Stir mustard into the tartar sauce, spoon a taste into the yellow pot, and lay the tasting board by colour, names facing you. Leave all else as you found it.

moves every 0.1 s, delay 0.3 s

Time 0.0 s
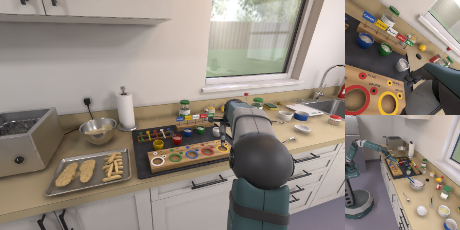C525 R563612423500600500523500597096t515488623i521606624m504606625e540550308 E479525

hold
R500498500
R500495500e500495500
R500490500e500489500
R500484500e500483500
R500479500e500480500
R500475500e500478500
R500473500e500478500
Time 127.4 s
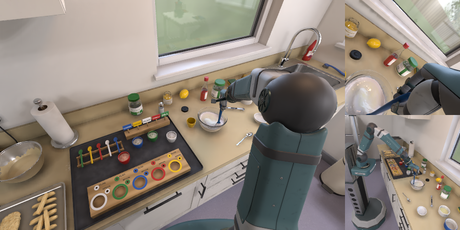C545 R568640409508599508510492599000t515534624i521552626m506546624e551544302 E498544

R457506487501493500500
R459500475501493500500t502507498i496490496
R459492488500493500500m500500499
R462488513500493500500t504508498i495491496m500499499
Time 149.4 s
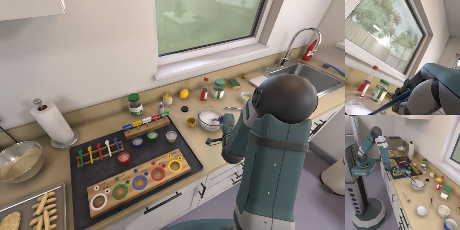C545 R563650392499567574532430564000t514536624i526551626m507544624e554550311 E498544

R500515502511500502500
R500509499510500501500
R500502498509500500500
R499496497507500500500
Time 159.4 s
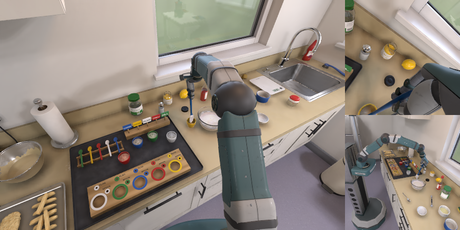C545 R527638428509597475483526595000t514536624i526551626m507544624e538564327 E498544

R500455500
R500486499
R501533499
R500534501499500500500
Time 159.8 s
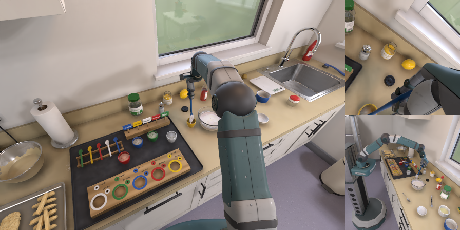C545 R527635428509597475483526595000t514536624i526551626m507544624e538564326 E498544

R500505501
R500490498
hold
hold
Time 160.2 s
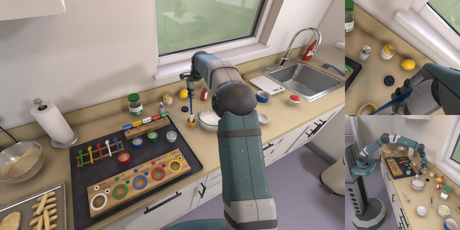C545 R527638427509596475483526595000t514536624i526551626m507544624e539564326 E498544

hold
hold
hold
hold
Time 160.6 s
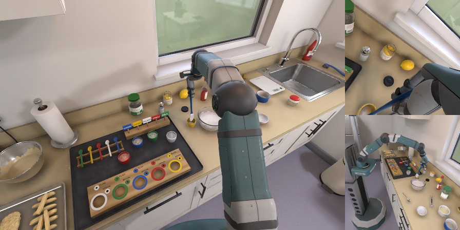C545 R527635427509596475483526595000t514536624i526551626m507544624e538564326 E498544

hold
R500493500
R501486500
R506477500501502500500
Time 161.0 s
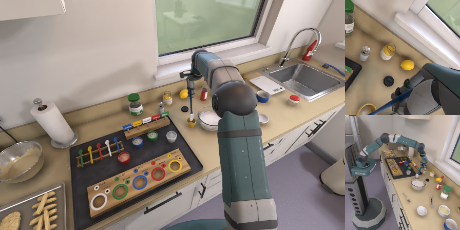C545 R527635427509596475483526595000t514536624i526551626m507544624e538564326 E498544

R514472499502503501500
R527473497503507501500
R539478494505510502500
R546485489509513503500
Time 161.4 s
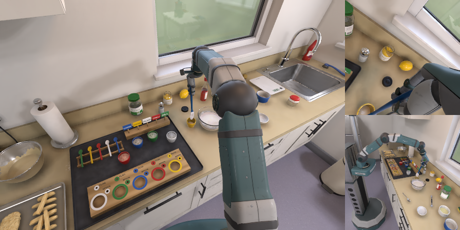C545 R528631428508597475484526595000t514536624i526551626m507544624e539563325 E498544

R548490482514516504500
R546496471520519505500
R541502462525520507500
R535510455528520508500
